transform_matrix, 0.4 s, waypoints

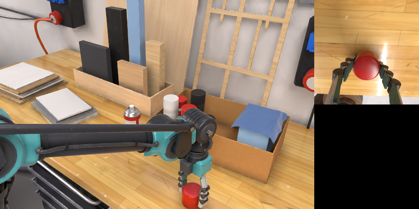R 722 227 30, 0 0 -100, 57 -82 -1, 64. Camera 542 -395 714, 10 86 -50, 99 -12 0
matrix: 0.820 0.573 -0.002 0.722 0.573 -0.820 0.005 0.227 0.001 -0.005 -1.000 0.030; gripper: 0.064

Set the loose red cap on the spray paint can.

matrix: 0.820 0.573 -0.002 0.721 0.573 -0.820 0.004 0.227 0.001 -0.005 -1.000 0.032; gripper: 0.058
